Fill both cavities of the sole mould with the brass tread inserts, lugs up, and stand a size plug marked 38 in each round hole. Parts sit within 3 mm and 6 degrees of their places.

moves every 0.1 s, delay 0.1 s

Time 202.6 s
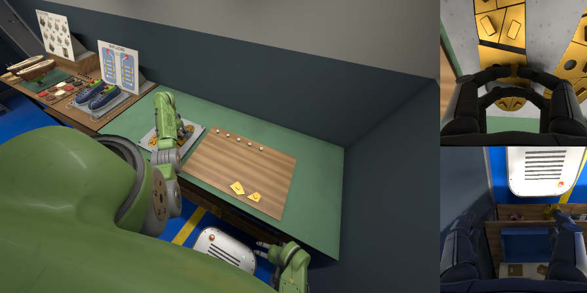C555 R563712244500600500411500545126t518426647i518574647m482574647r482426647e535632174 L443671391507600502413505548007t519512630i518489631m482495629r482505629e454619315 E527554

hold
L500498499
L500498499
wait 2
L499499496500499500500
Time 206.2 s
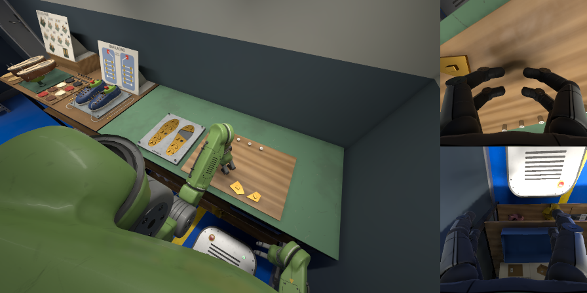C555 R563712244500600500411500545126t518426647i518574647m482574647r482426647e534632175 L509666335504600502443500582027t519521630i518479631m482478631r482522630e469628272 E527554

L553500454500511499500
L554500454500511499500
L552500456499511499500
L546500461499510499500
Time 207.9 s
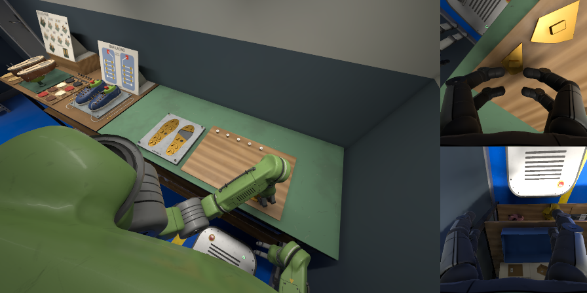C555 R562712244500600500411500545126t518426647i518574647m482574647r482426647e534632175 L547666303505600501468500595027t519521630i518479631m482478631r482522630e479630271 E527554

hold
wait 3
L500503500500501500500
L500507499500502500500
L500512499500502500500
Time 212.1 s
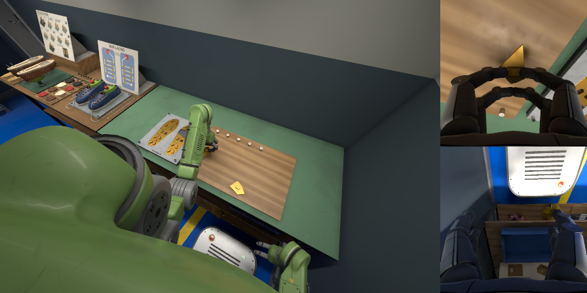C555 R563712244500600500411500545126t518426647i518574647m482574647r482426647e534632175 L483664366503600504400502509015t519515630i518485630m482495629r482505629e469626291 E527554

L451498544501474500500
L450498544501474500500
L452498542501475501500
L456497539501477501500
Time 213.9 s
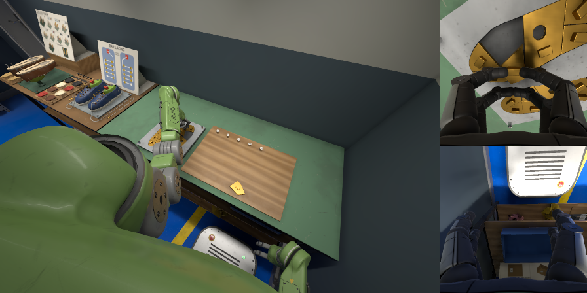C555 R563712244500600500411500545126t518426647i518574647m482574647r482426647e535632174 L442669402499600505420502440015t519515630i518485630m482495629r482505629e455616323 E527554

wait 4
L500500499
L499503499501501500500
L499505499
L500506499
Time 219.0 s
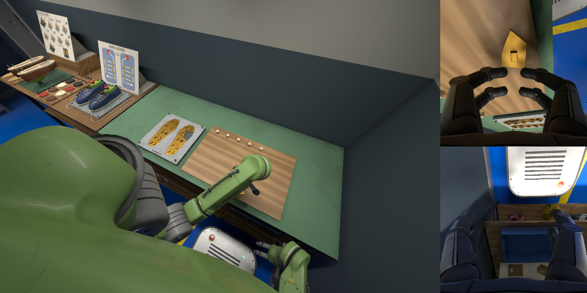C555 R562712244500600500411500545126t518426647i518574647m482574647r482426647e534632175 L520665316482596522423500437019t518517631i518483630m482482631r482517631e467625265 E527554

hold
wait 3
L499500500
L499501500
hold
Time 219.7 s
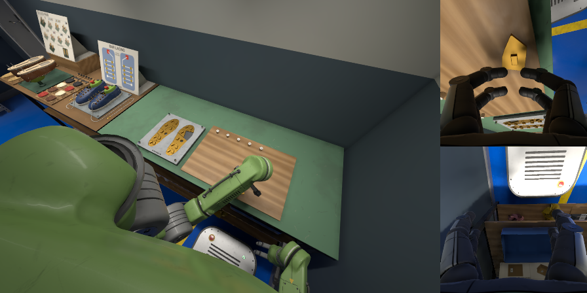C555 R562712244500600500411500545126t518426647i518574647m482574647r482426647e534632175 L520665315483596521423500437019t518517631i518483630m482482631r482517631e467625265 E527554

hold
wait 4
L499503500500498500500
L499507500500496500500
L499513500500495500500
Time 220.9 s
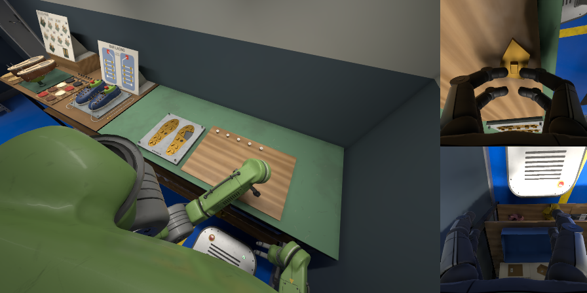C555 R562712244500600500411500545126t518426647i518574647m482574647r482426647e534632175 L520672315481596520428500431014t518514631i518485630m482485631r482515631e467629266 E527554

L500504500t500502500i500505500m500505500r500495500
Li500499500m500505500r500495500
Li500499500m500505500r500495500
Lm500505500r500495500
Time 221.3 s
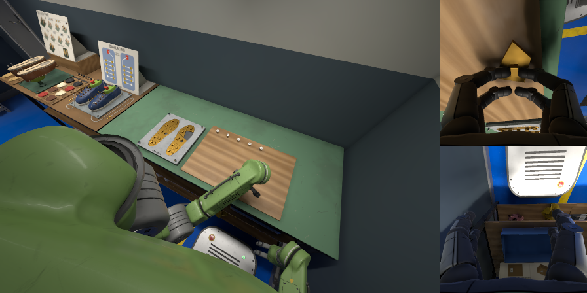C555 R563712244500600500411500545126t518426647i518574647m482574647r482426647e534632175 L520673316481596520428500431010t518514630i518488630m482491631r482509631e467630266 E527554

Lt500496499i500506498m500505497r500495497
Lt500492496i500513494m500511492r500490492
Lt500489494i500517490m500515488r500485488
hold
Lt500489494i500518490m500515490r500485491
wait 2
L499495500
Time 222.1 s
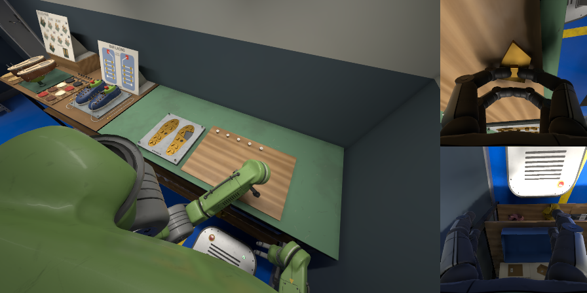C555 R563712244500600500411500545126t518426647i518574647m482574647r482426647e534632175 L520673315481596520428500431007t518512630i518489630m482494629r482505629e467630266 E527554

L498489500
L496480504500501500500
L492474510500503500500t500492496i500513492m500511494r500490494
L485480520500506500500t500491495i500514491m500512493r500489493
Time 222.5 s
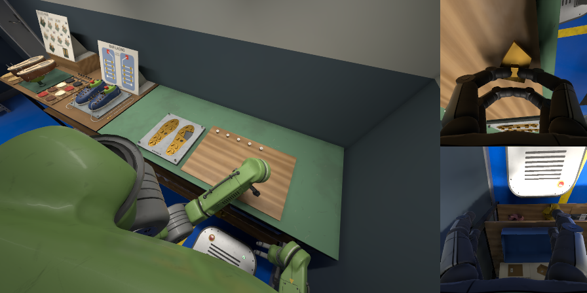C555 R562712244500600500411500545126t518426647i518574647m482574647r482426647e534632175 L519669316481596520427500431007t518512630i518490631m482494629r482505629e467627265 E527554

L477490529501508500500t500490494i500516490m500514491r500487492
L469496538501511500500t500489493i500517489m500515490r500486491
L464498545500513500500r500486490
L462499548500514500500e501501503
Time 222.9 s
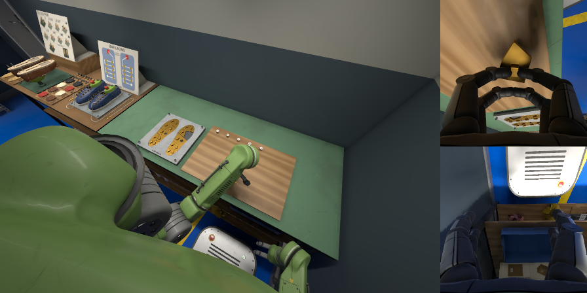C555 R562712244500600500411500545126t518426647i518574647m482574647r482426647e534632175 L510663328484596522420500441007t518512630i518490631m482494629r482505629e465626265 E527554

L462499548501514500500e502500507
L462498548501515500500e504500512
L462498548501515500500e504500518
L462498548501514500500e503499523
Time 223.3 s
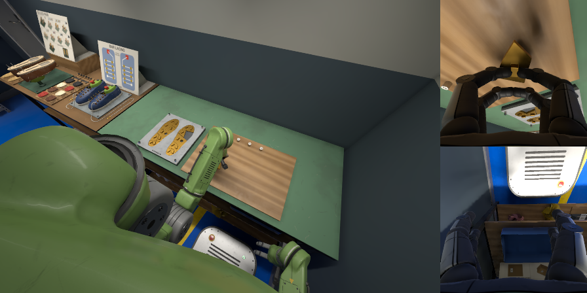C555 R563712244500600500411500545126t518426647i518574647m482574647r482426647e534632175 L494663349490596524409501459007t518512630i518490631m482494629r482505629e467627269 E527554

L462499548501514500500e501497528
L462499548501514500500
L463498548501514500500
L463498548501515500500
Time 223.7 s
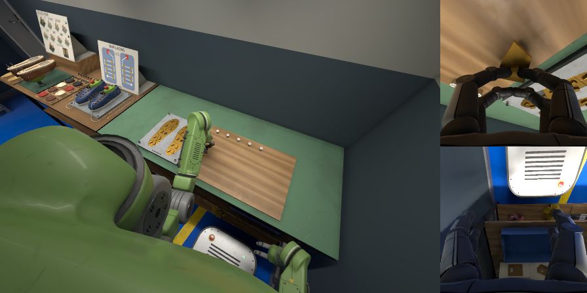C555 R563712244500600500411500545126t518426647i518574647m482574647r482426647e534632175 L477663370496597526402501479007t518512630i518490631m482494629r482505629e467625281 E527554

L463498546502514500500
L466498542502513500500
L470498537501512500500
L478502527501509500500
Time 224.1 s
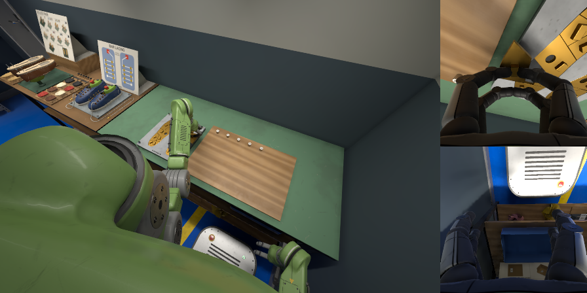C555 R563712244500600500411500545126t518426647i518574647m482574647r482426647e534632174 L462664390502596527400502500007t518512630i518490631m482494629r482505629e463621298 E527554

L486506518501505500500
L493509508
L498508502501501500500
L501504499
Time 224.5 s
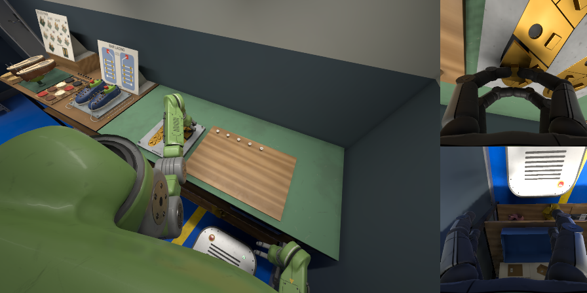C555 R563712244500600500411500545126t518426647i518574647m482574647r482426647e535632174 L454667398505596527400502510007t518512630i518490631m482494629r482505629e460619306 E527554

hold
hold
hold
hold
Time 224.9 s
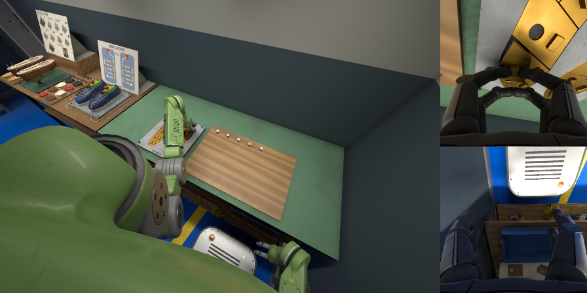C555 R563712244500600500411500545126t518426647i518574647m482574647r482426647e535632174 L454668399505596527401502510007t518512630i518490631m482494629r482505629e460620306 E527554

L501497498
hold
hold
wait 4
L501500498500498500500
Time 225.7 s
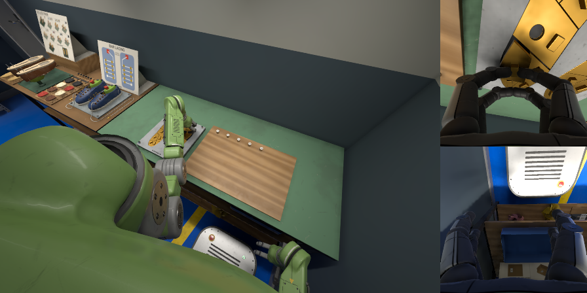C555 R563712244500600500411500545126t518426647i518574647m482574647r482426647e535632174 L455668399505596527401502510007t518512630i518490631m482494629r482505629e460620306 E527554

L501502498500496500500
L500502499
L500500499
L500502499
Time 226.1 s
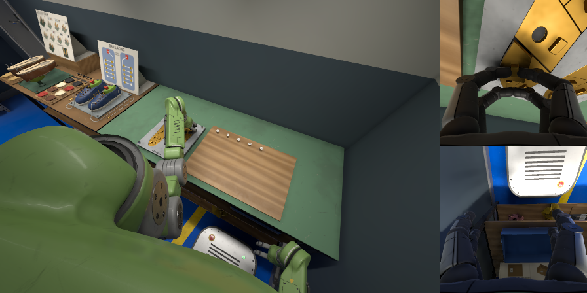C555 R563712244500600500411500545126t518426647i518574647m482574647r482426647e535632174 L455669398504596527400502507007t518512630i518490631m482494629r482505629e460620305 E527554

L500504499
L500502499
L501500498
hold
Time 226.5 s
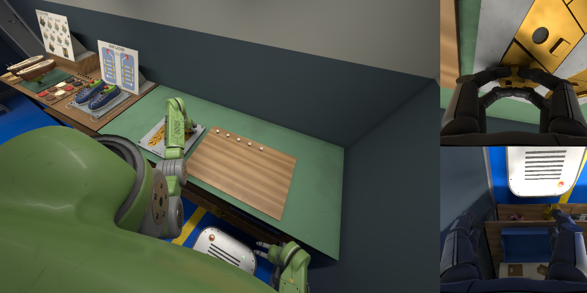C555 R563712244500600500411500545126t518426647i518574647m482574647r482426647e535632174 L454671399504596527400502507007t518512630i518490631m482494629r482505629e460621305 E527554

hold
L500498499
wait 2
L500500499
L500501499
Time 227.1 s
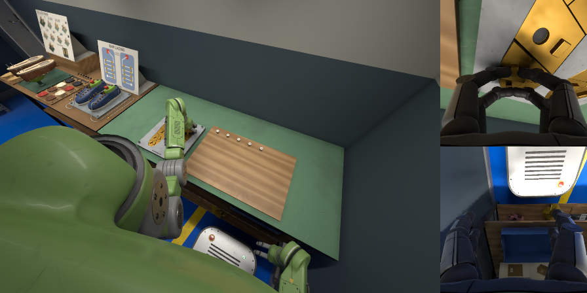C555 R563712244500600500411500545126t518426647i518574647m482574647r482426647e535632174 L455671398504596527400502507007t518512630i518490631m482494629r482505629e460621305 E527554

L501501499
L501501499t500492495i500514492m500512493r500489493
Lt500497499i500505498m500504498r500496498
Lt500501500i500499500m500499500r500501500
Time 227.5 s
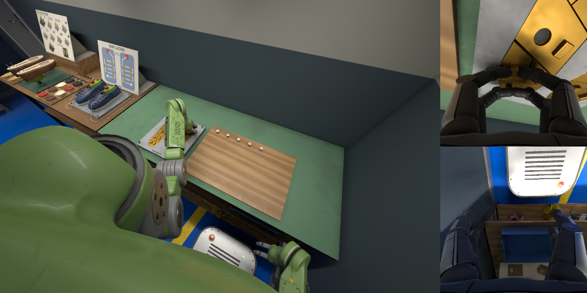C555 R563712244500600500411500545126t518426647i518574647m482574647r482426647e535632174 L455672399504596527400502507007t518512630i518490631m482494629r482505629e460621305 E527554

Lt500501500
Lt500502500i500498500m500499500r500501500
Lt500502500i500498500m500498500r500502500
Lt500505500i500495500m500494500r500506500
Lt500505500i500496499m500493500r500508500
Lm500494500
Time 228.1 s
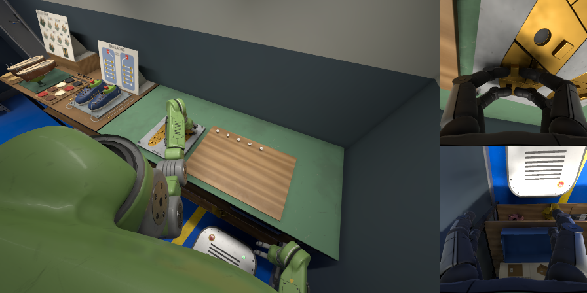C555 R563712244500600500411500545126t518426647i518574647m482574647r482426647e535632175 L455672399504596527400502507016t518517630i518485631m482489630r482510630e460621306 E527554

Li500499500r500504501
L500498499i500501500r500502501
L500493499
L502488498t500502500i500497500m500496500r500504500
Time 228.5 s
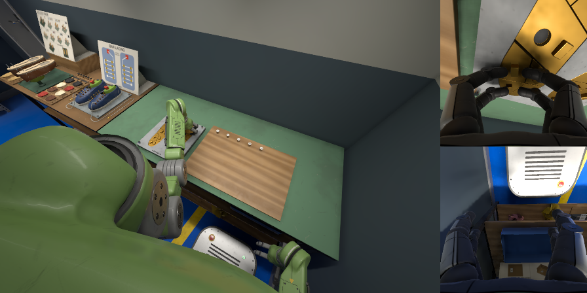C555 R563712244500600500411500545126t518426647i518574647m482574647r482426647e535632175 L455672399504596527400502507020t518520630i518484630m482485630r482515630e460621305 E527554

L510484497501504500500i500495500m500495500r500505500
L519484495500509500500t500501500i500496500
L532489493500514500500
L545496491500519500500t500499500
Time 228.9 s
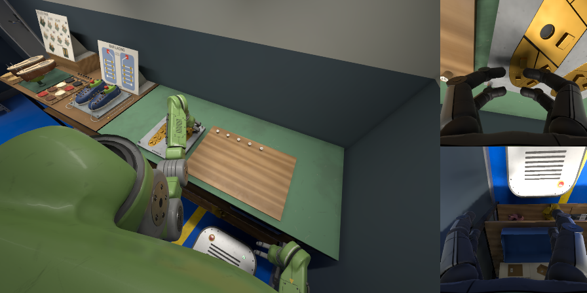C555 R563712244500600500411500545126t518426647i518574647m482574647r482426647e535632175 L461665397506596527401502515025t518521630i518480630m482480630r482520630e461620305 E527554

L556499489500524500500
L561499486500527500500
Re501500500 L562499485500527500500e517495497
L563499486500528500500
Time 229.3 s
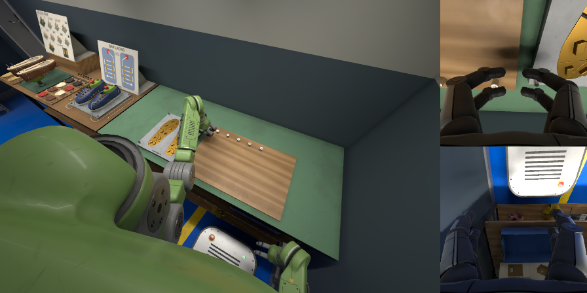C555 R563712244500600500411500545126t518426647i518574647m482574647r482426647e535632175 L485665392515596524413501550025t518520630i518480630m482480630r482520631e467620303 E527554

L563499485500528500500
L562499485500527500500
L561499485500527500500
L561499484500528499500
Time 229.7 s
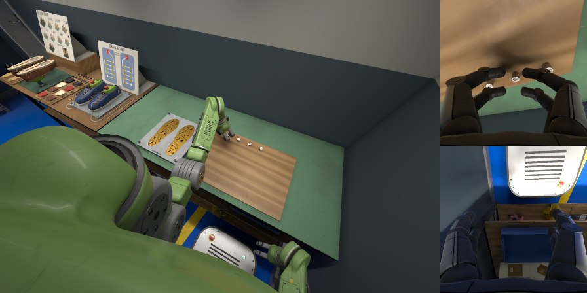C555 R563712244500600500411500545126t518426647i518574647m482574647r482426647e534632175 L513665386522596515441500581025t518520630i518480630m482480630r482520631e476618303 E527554

L560499484501528499500
L558499484501526499500
L551499486500523499500
L541499489500519499500
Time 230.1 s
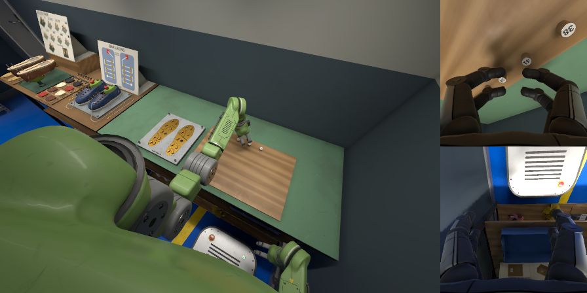C555 R562712244500600500411500545126t518426647i518574647m482574647r482426647e534632175 L539665379527596506478500598025t518520630i518480630m482480630r482520631e486614307 E527554

L528498492501513499500
L516498495501508500500
L506499497
L501499499500501499500
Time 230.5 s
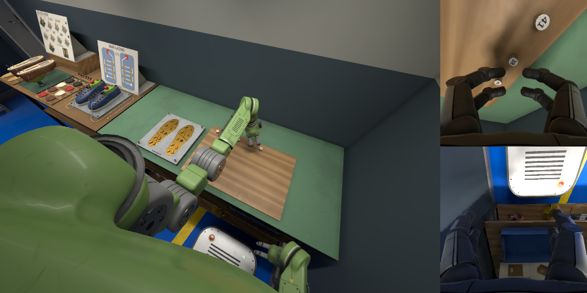C555 R562712244500600500411500545126t518426647i518574647m482574647r482426647e534632174 L550665376527596501496500600025t518520630i518480630m482480630r482520631e492611310 E527554

hold
L499499500
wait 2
L499500499
L498500500
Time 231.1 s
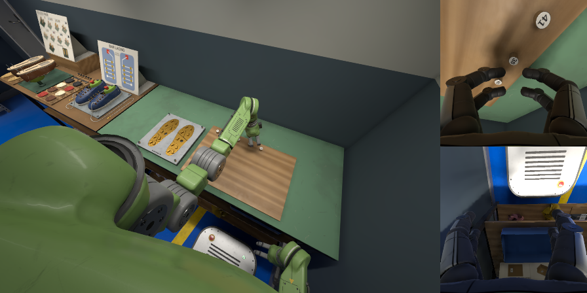C555 R562712244500600500411500545126t518426647i518574647m482574647r482426647e534632174 L550665376528596501496500600025t518520630i518480630m482480630r482520631e492611310 E527554

hold
hold
hold
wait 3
L500503499
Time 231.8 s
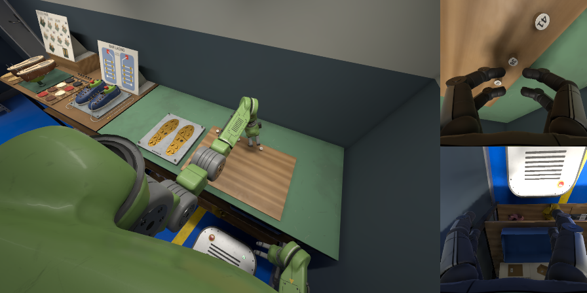C555 R562712244500600500411500545126t518426647i518574647m482574647r482426647e534632174 L550665376528596501496500600025t518520630i518480630m482480630r482520631e492611310 E527554

L500507499
L500512498
L500516498t500497500i500503500m500502500r500497500
L500514499t500495500i500505500m500504500r500495500
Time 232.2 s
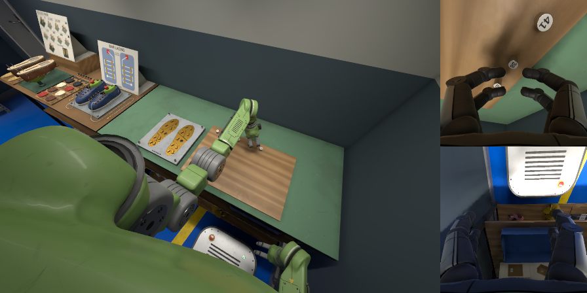C555 R562712244500600500411500545126t518426647i518574647m482574647r482426647e534632174 L550668376528596501496500600025t518520630i518480630m482480630r482520631e492612310 E527554

L500509499m500504500r500495500
L500504499t500497500i500505500m500504500r500495500
Lt500497500i500505500m500504500r500495500
Lt500502500i500499500m500504500r500495500
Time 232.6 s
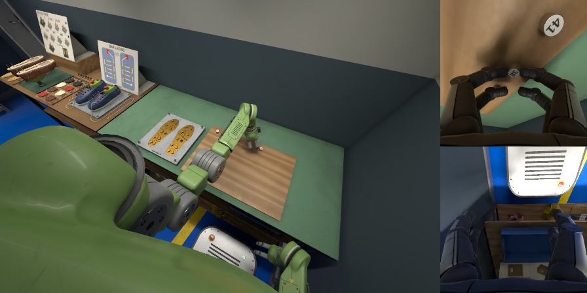C555 R562712244500600500411500545126t518426647i518574647m482574647r482426647e534632174 L550673376528596501496500600016t518516630i518484631m482483630r482516631e492614310 E527554

Li500499500m500504501r500495500
Lm500504501r500495500
Lt500501500m500505500r500495500
Lm500505500r500495500
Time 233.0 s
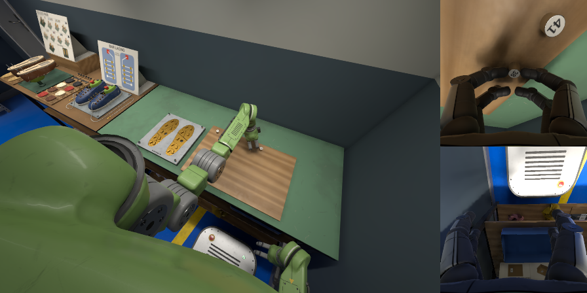C555 R562712244500600500411500545126t518426647i518574647m482574647r482426647e534632175 L550673376528596501496500600018t518517631i518484631m482488631r482509631e492614310 E527554

Lm500505500
Lt500497500i500502499m500502499r500498499
Lt500493498i500507497m500506496r500494496
Lt500494500i500505500m500504499r500498499
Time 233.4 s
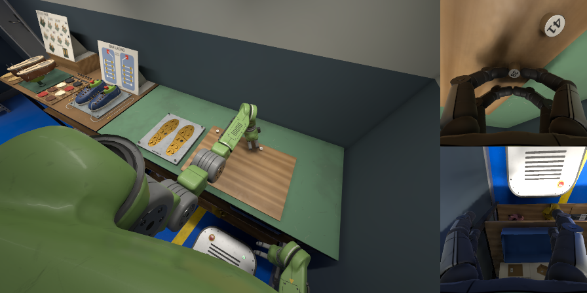C555 R562712244500600500411500545126t518426647i518574647m482574647r482426647e534632174 L550673376528596501496500600017t518517631i518484631m482492631r482506631e492614310 E527554

Lt500498499i500502499m500503499r500497499
Lt500496497i500507496m500507496r500493496
Lt500493496i500512493m500511493r500489493
Lm500512492r500488492
